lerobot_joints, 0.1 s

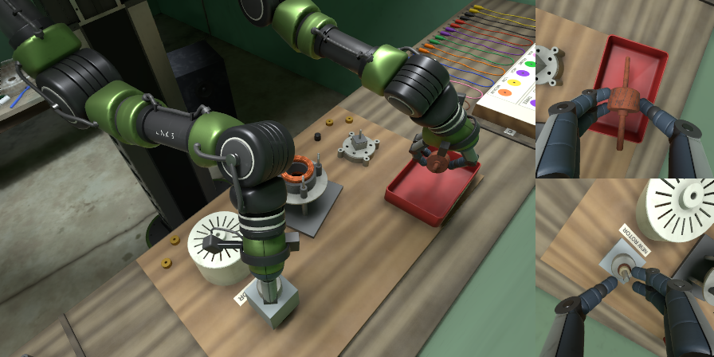R joints -14 25 72 -30 -78 -124, 635 -130 148, -9 2 -100, -75 66 8, 19, tips 0 -18 145, 12 17 147, -12 17 147. L joints -2 32 52 -33 -52 -158, 700 297 118, -8 33 -94, 97 25 0, 34, tips 0 25 145, 12 -26 147, -12 -26 146. Torso joints 759. Base. Camera 841 -254 658, -53 39 -75, 69 72 -11
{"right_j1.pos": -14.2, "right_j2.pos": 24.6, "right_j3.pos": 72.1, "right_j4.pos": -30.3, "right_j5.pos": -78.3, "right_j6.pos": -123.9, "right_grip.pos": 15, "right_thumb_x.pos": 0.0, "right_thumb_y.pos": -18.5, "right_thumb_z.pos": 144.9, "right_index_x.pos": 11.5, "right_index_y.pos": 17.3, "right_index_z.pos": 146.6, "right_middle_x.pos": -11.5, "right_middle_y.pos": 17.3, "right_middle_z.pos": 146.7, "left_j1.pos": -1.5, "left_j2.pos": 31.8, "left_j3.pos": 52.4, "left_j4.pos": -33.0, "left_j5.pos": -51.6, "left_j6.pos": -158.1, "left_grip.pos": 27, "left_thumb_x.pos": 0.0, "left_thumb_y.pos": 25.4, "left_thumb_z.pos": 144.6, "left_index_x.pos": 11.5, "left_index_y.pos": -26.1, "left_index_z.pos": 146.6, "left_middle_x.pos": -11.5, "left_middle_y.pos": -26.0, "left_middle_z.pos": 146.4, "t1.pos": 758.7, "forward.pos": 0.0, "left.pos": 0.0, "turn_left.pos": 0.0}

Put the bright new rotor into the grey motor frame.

{"right_j1.pos": -14.2, "right_j2.pos": 24.6, "right_j3.pos": 71.8, "right_j4.pos": -30.3, "right_j5.pos": -78.0, "right_j6.pos": -123.8, "right_grip.pos": 15, "right_thumb_x.pos": 0.0, "right_thumb_y.pos": -18.5, "right_thumb_z.pos": 144.9, "right_index_x.pos": 11.5, "right_index_y.pos": 17.2, "right_index_z.pos": 146.5, "right_middle_x.pos": -11.5, "right_middle_y.pos": 17.4, "right_middle_z.pos": 146.7, "left_j1.pos": -1.5, "left_j2.pos": 32.2, "left_j3.pos": 50.9, "left_j4.pos": -33.5, "left_j5.pos": -50.6, "left_j6.pos": -157.4, "left_grip.pos": 15, "left_thumb_x.pos": 0.0, "left_thumb_y.pos": 1.2, "left_thumb_z.pos": 135.5, "left_index_x.pos": 11.5, "left_index_y.pos": -2.4, "left_index_z.pos": 137.7, "left_middle_x.pos": -11.5, "left_middle_y.pos": -3.2, "left_middle_z.pos": 138.5, "t1.pos": 758.8, "forward.pos": 0.1, "left.pos": 0.0, "turn_left.pos": 0.0}
